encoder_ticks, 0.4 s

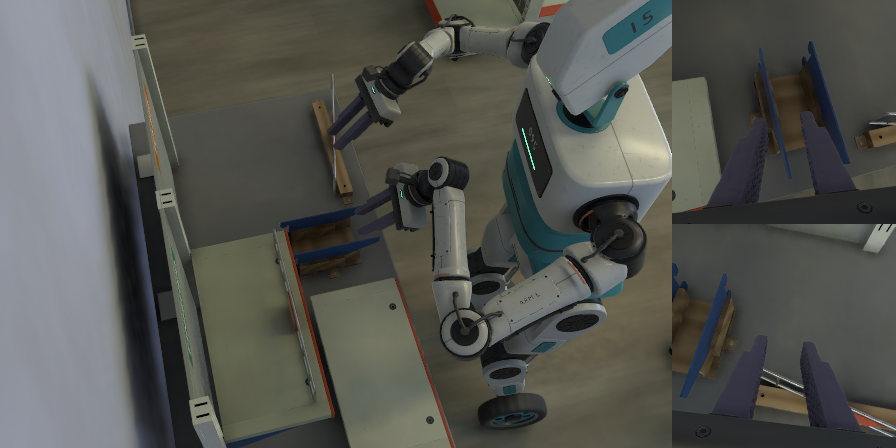R joints 33 48 -28 132 -137 91 39, 496 -215 999, 63 15 -76, 21 -98 -1, 34. L joints 72 23 -75 123 -136 97 95, 462 10 995, 56 -16 -81, 4 -97 22, 34. Torso joints 391. Base. Camera 637 831 2341, -7 -52 -85, -99 10 2
2422,2592,1735,3553,484,3079,2490,34,2862,2305,1198,3444,504,3152,3131,34,391,0,0,2048

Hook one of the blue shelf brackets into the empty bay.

2422,2592,1735,3554,485,3079,2489,34,2944,2168,974,3310,499,3169,3272,34,391,0,0,2048
